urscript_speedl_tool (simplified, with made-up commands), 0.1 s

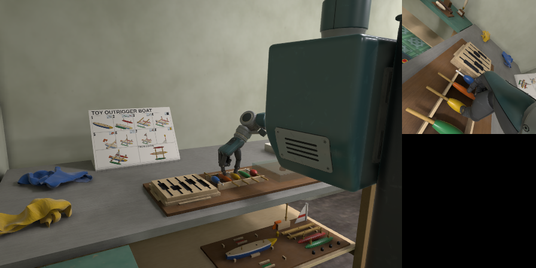R 117 366 1066, -1 100 -1, -89 -1 -46, 22, tips 15 19 125, 15 68 125, 6 43 74, -10 40 66, -22 39 59. Base. Camera 422, 0 20 98, 100 -1 0

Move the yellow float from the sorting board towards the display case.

speedl(in_tool([0.000, 0.000, 0.000, 0.00, 0.00, 0.00]), a=5)
rq_move(233)
set_thumb([-0.020, -0.059, 0.010])
set_index([-0.001, -0.025, -0.004])
set_middle([0.000, 0.000, 0.000])
set_ring([0.000, 0.000, 0.000])
set_little([0.000, 0.000, 0.000])
set_base([0.000, 0.000, 0.00])
